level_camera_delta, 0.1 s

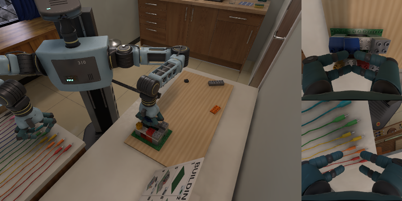R -459 565 400, 0 100 0, 79 0 62, 32, tips 19 -24 109, 19 24 109, -19 24 109, -19 -24 109. L -16 614 486, 0 100 -1, 84 0 -54, 9, tips 19 12 108, 19 -14 108, -19 -6 108, -19 7 108. Base. Camera 1451, -1 69 72, 100 2 0

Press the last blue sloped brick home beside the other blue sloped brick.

R500500500500500500501t500500500i500500500m500500500r500500500 L500498499500503499498t500500500i500502499m500502499r500497499 B500500500
